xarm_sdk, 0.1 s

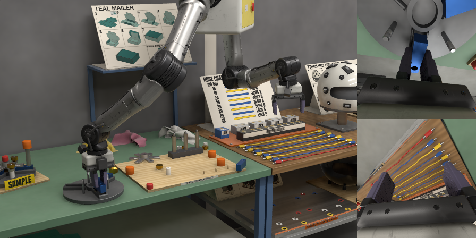R -253 0 222, -4 -4 -100, 96 26 -5, 94. L 317 521 62, -1 0 -100, -67 -74 0, 19. Base. Camera -420 1914 672, 30 -92 -25, -95 -30 -2
right.set_servo_cartesian([-253.1, -0.5, 221.6, -176.9, 1.7, 105.0])
right.set_gripper_position(850)
left.set_servo_cartesian([317.3, 521.3, 62.5, 179.8, 0.3, -42.4])
left.set_gripper_position(175)
base.move(0.0, 0.0, 0.0)

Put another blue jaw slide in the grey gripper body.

right.set_servo_cartesian([-253.0, -0.3, 221.6, -176.9, 1.7, 105.0])
left.set_servo_cartesian([316.9, 521.2, 61.7, 179.8, 0.4, -42.5])
left.set_gripper_position(3)
base.move(0.2, 0.2, 0.0)
